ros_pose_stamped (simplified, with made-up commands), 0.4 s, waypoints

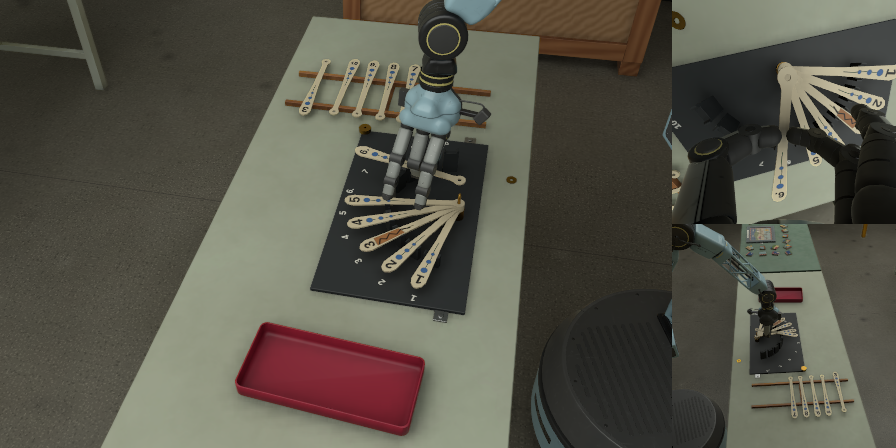R 633 -94 89, 7 13 -99, 53 83 15, 5, tips 0 -15 158, 30 96 176, 0 13 161, -30 102 173. Camera 855 937 1008, -3 -70 -71, -100 8 -4
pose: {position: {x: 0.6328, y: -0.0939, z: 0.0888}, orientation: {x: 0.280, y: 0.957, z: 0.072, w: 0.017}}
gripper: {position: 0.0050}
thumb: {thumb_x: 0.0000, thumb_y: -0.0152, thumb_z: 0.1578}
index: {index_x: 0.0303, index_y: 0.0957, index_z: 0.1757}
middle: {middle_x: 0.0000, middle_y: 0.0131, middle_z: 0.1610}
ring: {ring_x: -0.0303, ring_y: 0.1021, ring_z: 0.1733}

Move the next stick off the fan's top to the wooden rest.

pose: {position: {x: 0.6206, y: -0.1585, z: 0.1076}, orientation: {x: 0.425, y: 0.902, z: 0.069, w: 0.028}}
gripper: {position: 0.0000}
thumb: {thumb_x: 0.0000, thumb_y: -0.0116, thumb_z: 0.1560}
index: {index_x: 0.0303, index_y: 0.0947, index_z: 0.1760}
middle: {middle_x: 0.0000, middle_y: 0.0051, middle_z: 0.1564}
ring: {ring_x: -0.0303, ring_y: 0.0972, ring_z: 0.1750}
